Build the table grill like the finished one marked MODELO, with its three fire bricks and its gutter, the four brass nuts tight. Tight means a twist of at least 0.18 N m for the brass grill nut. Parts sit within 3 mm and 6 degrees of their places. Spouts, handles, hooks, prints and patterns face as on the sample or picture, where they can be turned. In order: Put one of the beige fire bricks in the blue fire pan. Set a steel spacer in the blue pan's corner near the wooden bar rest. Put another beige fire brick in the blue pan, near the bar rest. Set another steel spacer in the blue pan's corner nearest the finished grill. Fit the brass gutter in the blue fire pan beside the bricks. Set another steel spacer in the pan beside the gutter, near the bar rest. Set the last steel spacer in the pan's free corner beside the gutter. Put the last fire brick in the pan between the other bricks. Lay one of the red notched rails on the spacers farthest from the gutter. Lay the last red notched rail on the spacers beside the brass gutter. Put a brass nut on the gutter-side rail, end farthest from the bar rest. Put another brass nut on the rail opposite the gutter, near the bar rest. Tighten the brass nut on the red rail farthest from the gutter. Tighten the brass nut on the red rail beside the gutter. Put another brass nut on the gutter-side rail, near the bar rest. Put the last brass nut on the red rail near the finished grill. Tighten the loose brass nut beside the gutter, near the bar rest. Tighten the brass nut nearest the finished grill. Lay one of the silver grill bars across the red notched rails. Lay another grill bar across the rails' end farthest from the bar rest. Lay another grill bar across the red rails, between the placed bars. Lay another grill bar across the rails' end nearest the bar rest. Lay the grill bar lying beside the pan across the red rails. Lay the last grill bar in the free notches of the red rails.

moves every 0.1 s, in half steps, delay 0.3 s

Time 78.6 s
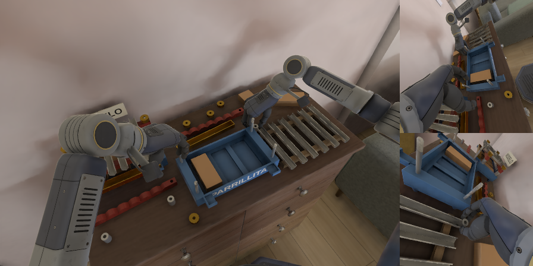C552 R540666386500600500404500472015t515530625i524561626m506560625r490540566l479539559e623627349 L478624324500600500434500425056t515489625i524418625m506418626r490460566l479461559e442602238

R500436498500496500500i499492498m500495498r500500497l501501497
R500416498500492500500t502511497i498491497r500500497l501501497
R501410496500488500500t502512497i498490497m500494498r500500497e496454538
R497408487500488500500t502514495i498489496r500500497l500500498e494452538
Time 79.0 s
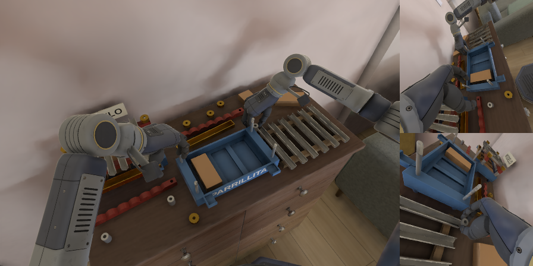C552 R540663386500600500404500471012t515533624i524561626m506560625r490540564l479539557e623626350 L478624324500600500434500425056t515489625i524418625m506418626r490460566l479461559e442602238

R493414476500488500500t502516494m499494497r500500497l500500498e489460530
R483432457500488500500l500500498e485474521
R477452444500488500500t503516495r500501497l500501498e484486515
R482476449498492500500i497489496m500495498e488496508
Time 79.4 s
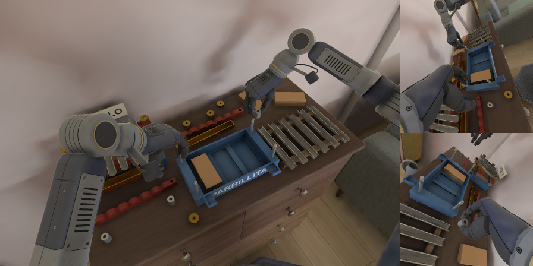C552 R539647386500600501406500465012t515533625i524560626m506559625r490540561l479540554e623617357 L478624324500600500434500425056t515489625i524418625m506418626r490460566l479461559e442602238

R487496464498494500500
hold
R499502496i497488496m500496499r499501499l500501499
hold
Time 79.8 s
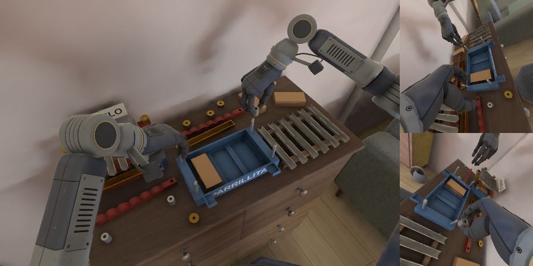C552 R535633375500600500410500457010t515534624i525560626m505558624r490541557l479541552e620613360 L477624324500600500434500425056t515489625i524418625m506418626r490460566l479461559e442602238

hold
hold
R502504500495500503500
R503508505489500506500
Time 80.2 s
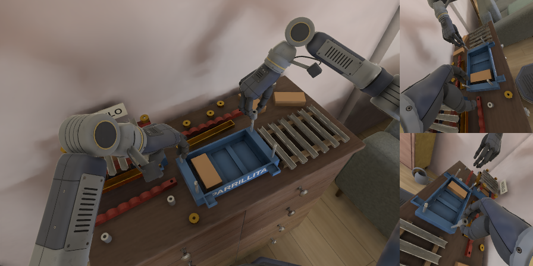C552 R534634373500600500411500455010t515534624i524561626m505558624r490542556l478542551e620614360 L478624324500600500434500425056t515489625i524418625m506418626r490460566l479461559e442602238

R501506504
R502506500
R500506498
R500506498
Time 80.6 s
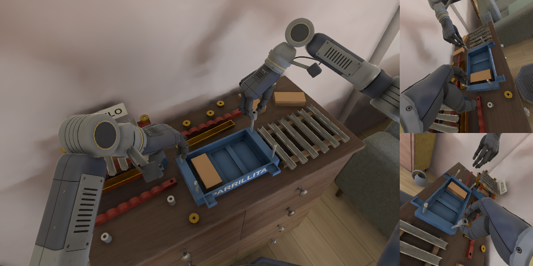C552 R534635374498600496411496455010t515534624i524561626m505558624r490542556l478542551e620615359 L477624324500600500434500425056t515489625i524418625m506418626r490460566l479461559e442602238

R502506498
hold
R502500498
hold
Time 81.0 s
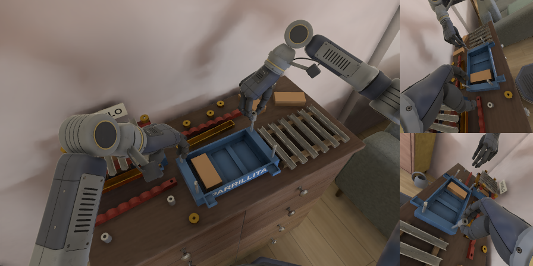C552 R534637374498600495411496455010t515534624i524561626m505558624r490542556l478542551e619616359 L478624324500600500434500425056t515489625i524418625m506418626r490460566l479461559e442602238

Ri497487495m501497498r500501499
hold
R500500498
R500510498500500502500
R502522498
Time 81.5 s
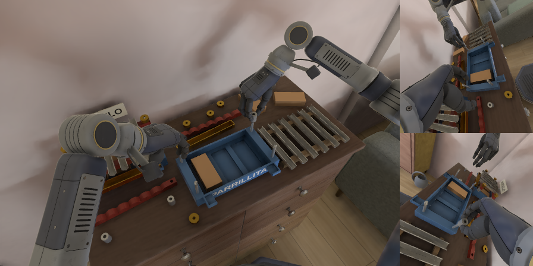C552 R534637374498600495411496455010t515534624i524561626m505558624r490542556l478542551e620617358 L478624324500600500434500425056t515489625i524418625m506418626r490460566l479461559e442602238

R502526498500500502500
R503528497502500502500
R502538498
R502546498
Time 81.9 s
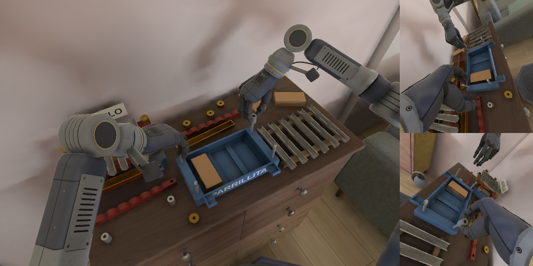C552 R534640374497600495411495455011t515534624i524561626m506558624r490543556l478542550e620618357 L478624324500600500434500425056t515489625i524418625m506418626r490460566l479461559e442602238

R502534498e502510490
R500516498e503502497
R502504498t502512497m500498500
R502500498t502510497i498489496m500499500
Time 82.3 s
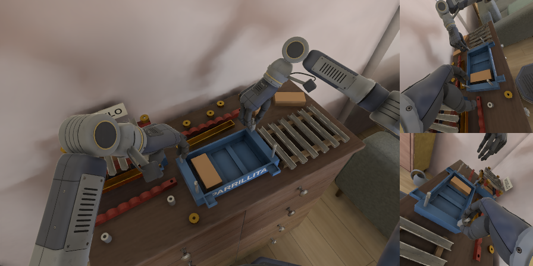C552 R534648374496600495411494455011t515534624i524561626m506558624r490543556l478542550e620623354 L478624324500600500434500425056t515489625i524418625m506418626r490460566l479461559e442602238

hold
hold
R502500498t501505499i499494499m500499500 L498510498500498500500t500492500i500508500m500509500
R502502498t500501500i499500500m500499500 L497524495t500488500i500512500m500512500
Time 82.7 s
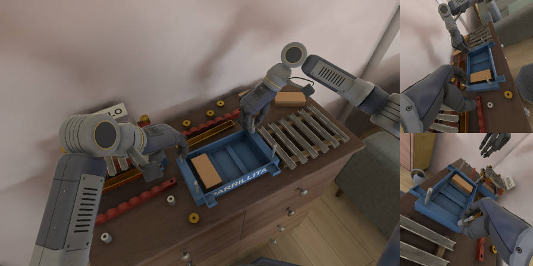C552 R534651374496600495411494455011t515534624i524561626m506558625r490543556l478542550e621623353 L478624324500600500434500425056t515489625i524418625m506418626r490460566l479461559e442602238

R500502498t500499500i500502500m500502500 L495534493500496500500t500488500i500512500m500513500
Rt500497500i500503500m500503500 L493540492500496500500t500490500i500505500m500506500
Rt500496500i500503500m500505500 L493542492500496500500t500496500i500505500m500505500
Rt500492500i500507499m500509500r500499502l500499501 L493542492500494500500t499496500
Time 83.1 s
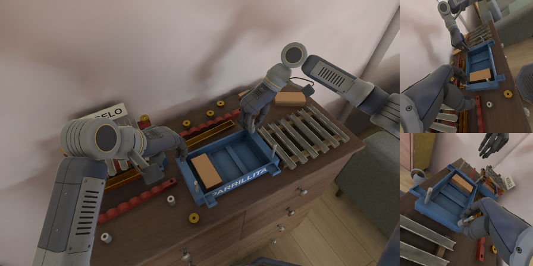C552 R534651374496600495411494455012t515533624i524561626m506559625r490543556l478542550e621623353 L477626324500600500435500424049t515486625i524422625m506422626r490460566l479461559e443604237

R502496498t500485500i499514499m500516500r500498506l500498505 L494544490500494500500t500496499m500504499e514520481
R502492502t500481500i500518499m500520500r500499504l500499504 L492544490500496500500t500499500i500501500m500501500e513518478
R504478517r500499503l501498504 L491544492502496500500t500499500
R506470540t500492500m500508500r500499505l501499504 L493544492502494502500t500501500
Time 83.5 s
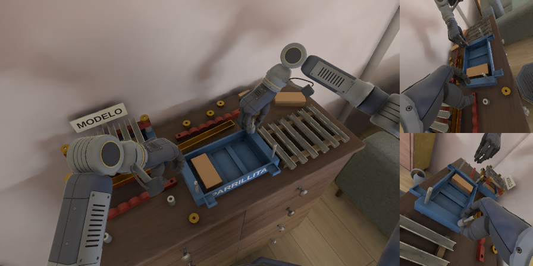C552 R534651374496600495411494455021t515529625i524566626m506564625r490542556l478542551e620623353 L475636323500600500438500422027t515475625i524432625m506433626r490460566l479461559e446610233

R509488570502498498500r500499505l501499504 L493544492500494502500
R513514591503496497500l500500504 L493544494500496500500
R517526602505496497500r500500502l500500502 L493540494500496500500
R515528601505496497500e460456534 L495536493500496500500
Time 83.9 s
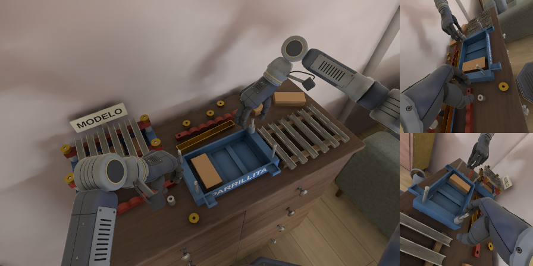C552 R535647379496600495411494455057t515511625i524583625m506583625r490540561l479539556e620620356 L473646321500600500441500419024t515473625i524433625m506434626r490460566l479461559e449615228

R514526597505496497500e450450534 L497530493500496500500
R515526591505496497500e438450530 L497522495
R512526568504498499500 L499518496
R507526542 L498512498
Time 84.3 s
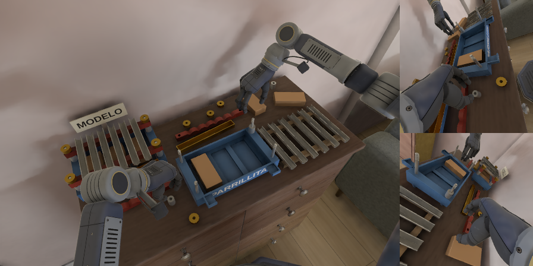C552 R538652400498600497412497452058t515510625i524583625m506583625r490540566l478539559e612612363 L472656320500600500443500417025t515473624i524433625m506434626r490460566l479461559e453620225

R506518520502500498500 L500506498
hold
L503498497500498500500
hold
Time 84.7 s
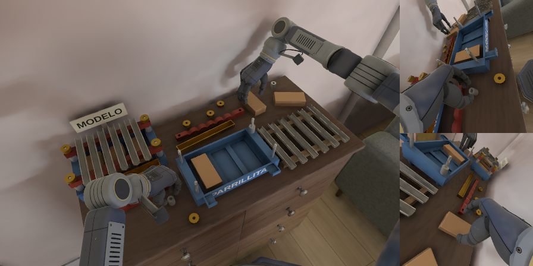C552 R540658416499600499413499451058t515510625i524583625m506583625r490540566l478539559e601604368 L471660320500600500444500417025t515473624i524433625m506434626r490460566l479461559e455622224

hold
hold
R500498498
L500500500
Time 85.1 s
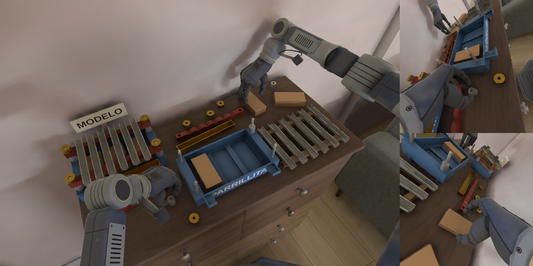C552 R540659417500600500413500451058t515510625i524583625m506583625r490540566l478539559e600603368 L471660320500600500445500416025t515473624i524433625m506434626r490460566l479461559e455622223

hold
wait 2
R501510496 L502510498
R501522496 L502522498
R501522496 L500524498e502502500
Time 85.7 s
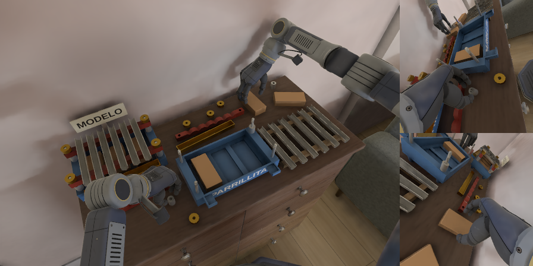C552 R540659417500600500413500451058t515510625i524583625m506583625r490540566l478539559e600603368 L471660320500600500445500416025t515473624i524433625m506434626r490460566l479461559e455622224

R501518496 L500518500e500500502
L500510498
hold
R502498498
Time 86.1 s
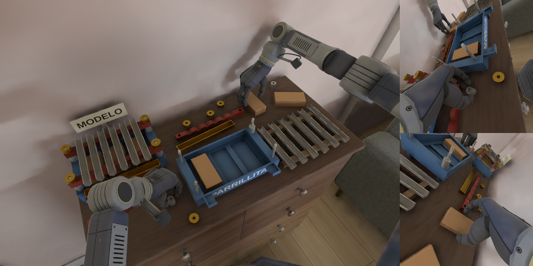C552 R540662417500600500413500451058t515510625i524583625m506583625r490540566l478539559e598604368 L471664320500600500445500416025t515473624i524433625m506434626r490460566l479461559e456623223

hold
hold
hold
hold
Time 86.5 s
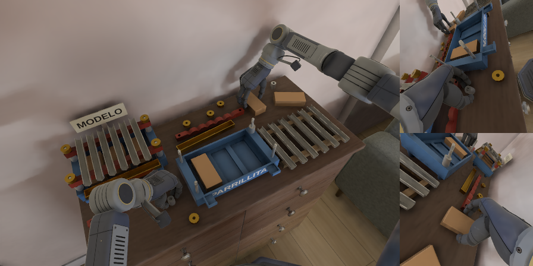C552 R540664417500600500413500451058t515510625i524583625m506583625r490540566l478539559e598604367 L471666320500600500445500416025t515473624i524433625m506434626r490460566l479461559e457623223

R501498496
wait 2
Rt500504499i500495500m500496500 L502500498t500496500i500504500m500505500
R501500496m500495500 L502502498t500495500i500505500m500506500
Rt500505500i500495500 Li500505500
Rt500505500i500495500m500495500 Lt500496500i500505500m500506500
Rt500500501i500495500m500496500 Lt500501500i500505500m500503500
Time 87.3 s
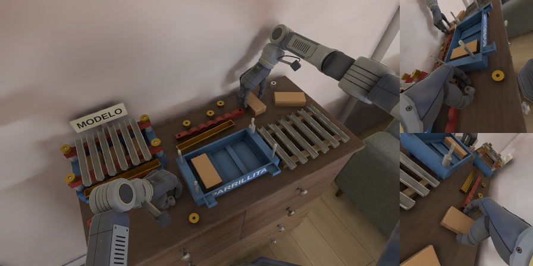C552 R540664417500600500413500451057t515511625i524583625m506583625r490540566l478539559e598605367 L471666320500600500445500416023t515473624i524434625m506435626r490460566l479461559e457623223

Rt500499500i500495500m500496500 Li500506500m500501499
Rt501504500i499499500m500499500 Lt500494498i499502499m500503498
R502500498t501514498i499496499m500496499r500501498l501501498 Lt501484496i499504498m500506497r500500498l500499498
Rt502523496i499493499m500493498r500500497 Lt502481495i499504498m500508497r500500497l500500497
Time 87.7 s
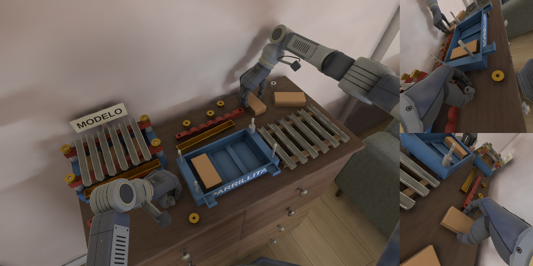C552 R540664417500600500413500451048t515513625i524577625m506577625r490540566l478539559e598605367 L471666320500600500445500416015t515470625i524440626m506441626r490460566l479461559e457623223

R503492497t502523496i499490499m500491498l501500497 L500496498t502484495i499506497l501500497
R501460496t501523495i499488498m500489497r500500497l501500497 L500484498i498508498r500500497l501500497
R498424498502500500500t501522496r500500497 L500470498t500486495i498509497r500500497
R499396496502500498500l500500498 L502458498500494500500l500500498
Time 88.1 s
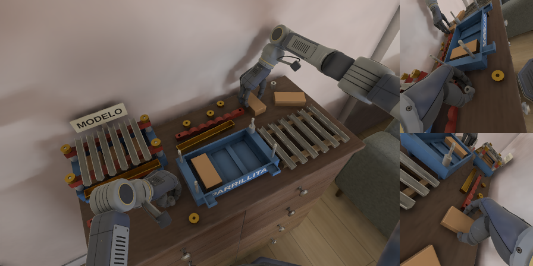C552 R540664417500600500413500451046t515516624i524576625m506576625r490540564l479540558e598605367 L471666320500600500445500416012t516467624i524440626m506441625r490460564l479461557e457623223

R501384488502502498500r500500497l500500498e521460515 L504450499500488500500t500485495m499509496r500500497l500500498
R496388472502502498500e527468510 L507450508500484500500t500483494i498510496l500500498
R494404452r500501497l500501498e528484504 L506454518500482500500t500480493m500510495r500499497l500499498
R487432426500502498500e534506495 L509458524500482500500i498510496m500510495
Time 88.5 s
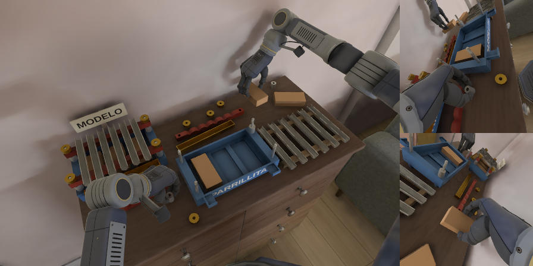C552 R540648417501600501413501451045t515516624i524576625m506576625r490540561l479540555e602602369 L471659320500600500448500415011t516467624i524440626m506442625r491460561l479461554e455622223

R483458406e535520489 L510458529502482500500l500499499
R482480396500502498500r500501498l500501498e530530484 L510462529502482500500r499499499l500499499
R480488393500502498500e522530484 L512462531500482500500
R481492391e514530485 L511462533500482500500
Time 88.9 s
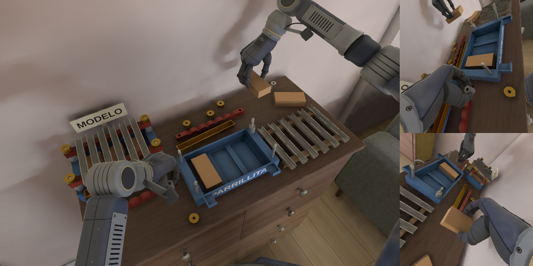C552 R538631405503600502412503452045t515516624i524576625m506576625r490541558l479540553e610599369 L473649325500600500460500408010t516467624i524441625m506442625r491459558l479460552e452619227

R481494391500500498500r499502499e509526488 L511464533500484500500r500499499l500499499
R480496393500502498500e500522490 L511466533500484500500
R482502396500502498500e498522489 L513466534502482500500
R484522402500502498500e497528485 L513468534502482500500
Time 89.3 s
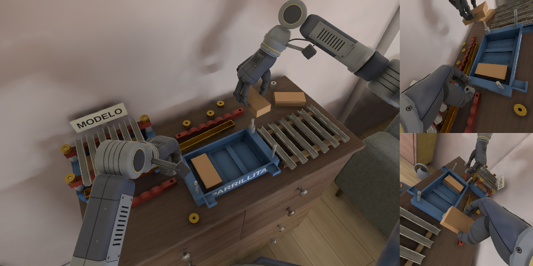C552 R533630382504600503412505453045t515516624i524576625m506576625r490542556l478541551e616606365 L475641333500600500473500404010t516467624i524441625m506442625r490459557l478459551e448615236

R486546415e498538479 L512472531500484500500
R492570443500500498500e502546472 L510482529500486500500
R496582471e507544469 L509490524502488502500
R499570487500502498500e509532475 L507502514502492502500
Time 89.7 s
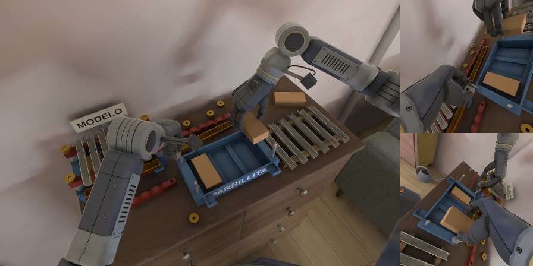C552 R529634360506600504411507455045t515516624i524576625m506576625r490543556l478541551e616612362 L477634341501600500486500401010t516467624i524441625m506442625r490458556l478458551e445610246

R501548496e506522483 L503508503500496500500
R502522498e502512490 L501508496t499480493i498509497r500499499
R500504498e500502498
Re500498502
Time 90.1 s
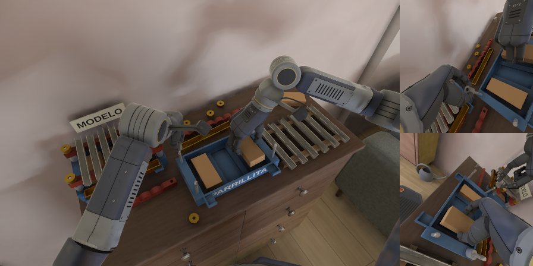C552 R528651354508600504411509456045t515516624i524576625m506576625r490543556l478541551e617621356 L479633345500600500494500400010t516467624i524441625m506442625r490458556l478458551e445608252

hold
hold
R503498497505500503500 L502502498503500503500
R501504494509500506500 L503506497505500503500
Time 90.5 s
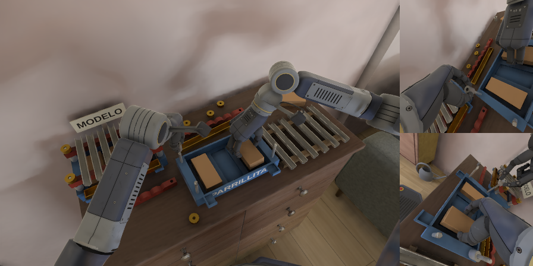C552 R528653354508600504411509456045t515516624i524576625m506576625r490543556l478541551e618623354 L479634345500600500494500400010t516467624i524441625m506442625r490457555l478458551e445609252

R502508492 L501506496503500503500t498481493
R501508496 L501506496
R500506498 L500506498
R502502498 L500506498
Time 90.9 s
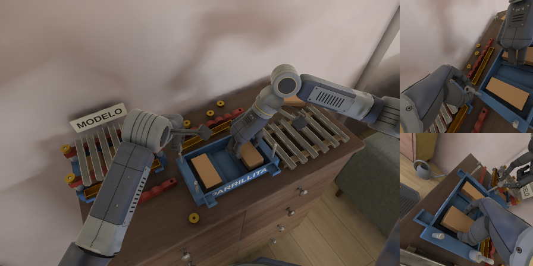C552 R528655354505600507411508456045t515516624i524576625m506576625r490543556l478541551e619624353 L479635345499600502494502400010t516467624i524441625m506442625r490457555l478458551e446610251

L502504498
R502494498502500500500 L503502497
hold
hold
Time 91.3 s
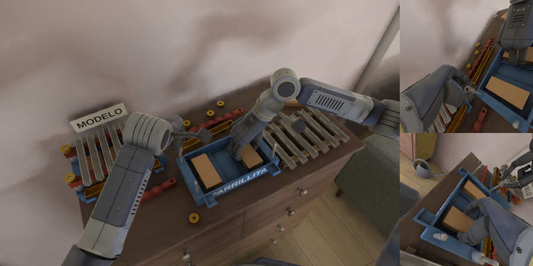C552 R528657354505600507411508456045t515516624i524576625m506576625r490543556l478541551e619625351 L478637345498600502494502400010t515466624i524441625m506442625r490457555l478458551e446611250

hold
L502516498502500500500t499483494
L502532498t499484494i499508497m500510495
R501494496 L501536496502500500500t499485495
